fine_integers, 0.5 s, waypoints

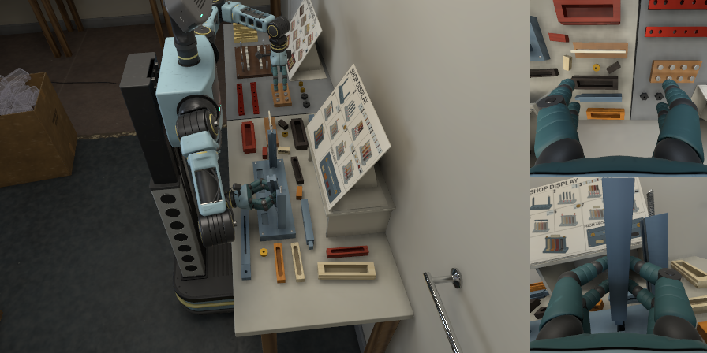R 280 -213 147, 99 -2 14, 1 -98 -19, 14, tips 19 -15 129, 19 15 130, -19 15 129, -19 -15 130. L 353 319 242, -1 0 -100, 0 100 0, 112, tips 19 66 131, 19 -66 131, -19 -66 131, -19 66 131. Base. Camera 216 -1098 1180, 3 68 -73, 100 -8 -4
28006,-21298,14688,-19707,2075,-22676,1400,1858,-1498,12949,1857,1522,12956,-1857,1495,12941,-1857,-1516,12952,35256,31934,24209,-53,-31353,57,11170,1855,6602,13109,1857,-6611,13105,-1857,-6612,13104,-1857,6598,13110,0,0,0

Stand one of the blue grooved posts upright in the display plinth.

27790,-21603,13400,-19841,1997,-22661,0,1858,-194,12421,1857,-559,11973,-1857,-587,11874,-1857,543,11977,35242,31941,24203,-52,-31366,75,11170,1855,6610,13104,1857,-6606,13105,-1857,-6606,13105,-1857,6614,13101,8,-8,2
